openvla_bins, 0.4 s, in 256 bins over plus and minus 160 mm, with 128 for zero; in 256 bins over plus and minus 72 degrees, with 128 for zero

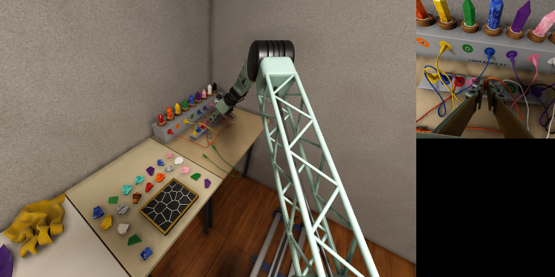R 28 -148 1277, -46 41 79, 60 -52 62, 10. Base. Head -2 40. Camera 775, 0 -77 -64

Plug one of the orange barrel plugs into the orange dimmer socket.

128 135 135 128 128 128 0 128 128 128 128 128
